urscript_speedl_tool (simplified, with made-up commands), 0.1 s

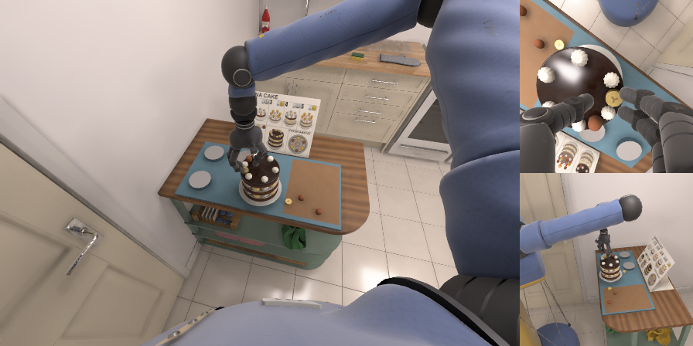R -45 578 507, 1 100 1, -95 1 -30, 35, tips 0 -30 177, 15 28 178, -15 28 178. Base. Head -8 51. Camera 1635, 0 78 62, 100 0 0

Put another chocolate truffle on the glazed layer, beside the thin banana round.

speedl(in_tool([0.083, -0.170, -0.049, 0.05, 0.08, -0.70]), a=5)
rq_move(195)
set_thumb([0.000, 0.000, 0.000])
set_index([0.000, 0.000, 0.000])
set_middle([0.000, 0.000, 0.000])
set_base([0.000, 0.000, 0.00])
set_head([0.00, 0.00])
